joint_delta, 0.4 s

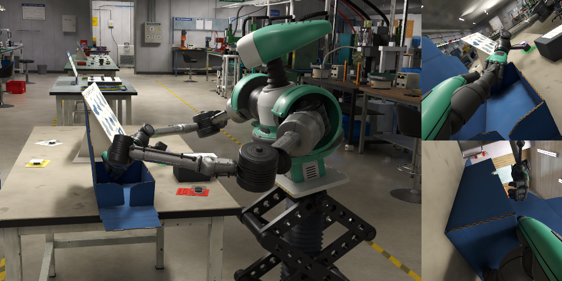R joints 52 57 -48 106 104 -28 -81, 591 -113 31, 64 30 -71, 1 92 40, 14, tips 9 28 125, 21 57 122, 6 58 119, -14 64 120, -29 77 110. L joints 81 44 -62 74 132 -73 -67, 576 110 89, -10 -46 -88, -6 89 -46, 0, tips 64 -96 80, 23 -80 105, 5 -84 111, -13 -79 106, -32 -68 91. Torso joints 155. Base. Camera 706 1524 494, -25 -95 -20, -97 25 3

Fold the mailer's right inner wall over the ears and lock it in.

R607486483475486351600529t504486500i500519503m500520505r501515501l501514499 L499545523533502505485500t500500500i500500500m500500500r500500500l500500500 B500500500
